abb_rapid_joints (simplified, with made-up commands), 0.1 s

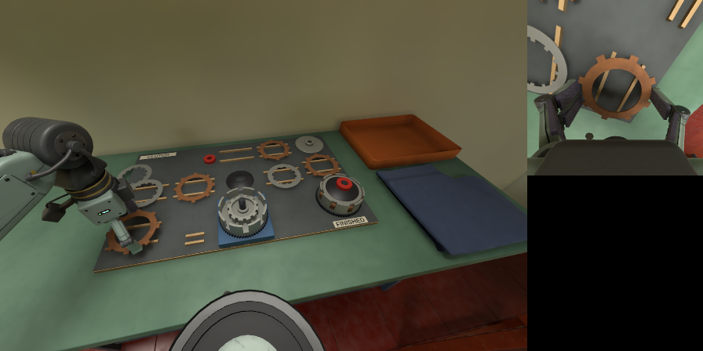R joints -102 101 73 122 -109 -98 44, 524 243 894, 0 0 -100, -92 -39 0, 106. Torso joints 581. Base. Camera 235 -15 1312, 69 -13 -71, -18 -98 0
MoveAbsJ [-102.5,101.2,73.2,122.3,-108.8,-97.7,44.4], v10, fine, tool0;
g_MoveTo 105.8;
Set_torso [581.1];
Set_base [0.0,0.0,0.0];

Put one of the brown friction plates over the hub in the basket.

MoveAbsJ [-100.7,104.3,70.2,124.4,-113.3,-97.5,39.6], v200, fine, tool0;
g_MoveTo 100.1;
Set_torso [582.0];
Set_base [-0.1,0.0,0.0];
